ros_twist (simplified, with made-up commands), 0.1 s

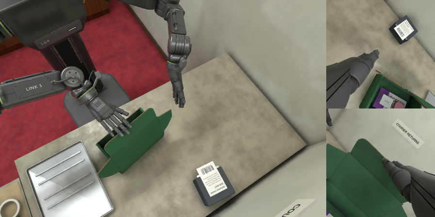R 551 -21 235, 37 6 -93, 91 18 37, 28, tips 47 87 62, 23 125 76, 4 132 82, -15 126 77, -33 101 74. L 590 172 235, 16 -90 -40, -51 -42 75, 25, tips 47 -87 62, 22 -120 81, 4 -128 86, -15 -119 85, -33 -103 72. Base. Camera 847 -62 950, -30 26 -92, 61 79 3

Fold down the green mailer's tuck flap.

right_twist: {linear: {x: 0.000, y: -0.007, z: -0.098}, angular: {x: 0.03, y: -0.30, z: -0.02}}
right_gripper: {position: 0.025}
right_thumb: {thumb_x: 0.000, thumb_y: 0.000, thumb_z: 0.000}
right_index: {index_x: 0.000, index_y: -0.018, index_z: 0.013}
right_middle: {middle_x: 0.000, middle_y: 0.000, middle_z: 0.000}
right_ring: {ring_x: 0.000, ring_y: 0.000, ring_z: 0.000}
right_little: {little_x: 0.000, little_y: 0.000, little_z: 0.000}
left_twist: {linear: {x: 0.000, y: 0.000, z: 0.000}, angular: {x: 0.00, y: 0.00, z: 0.00}}
left_gripper: {position: 0.025}
left_thumb: {thumb_x: 0.000, thumb_y: 0.000, thumb_z: 0.000}
left_index: {index_x: 0.000, index_y: 0.000, index_z: 0.000}
left_middle: {middle_x: 0.000, middle_y: 0.000, middle_z: 0.000}
left_ring: {ring_x: 0.000, ring_y: 0.000, ring_z: 0.000}
left_little: {little_x: 0.000, little_y: 0.000, little_z: 0.000}
cmd_vel: {linear: {x: 0.000, y: 0.000}, angular: {z: 0.00}}
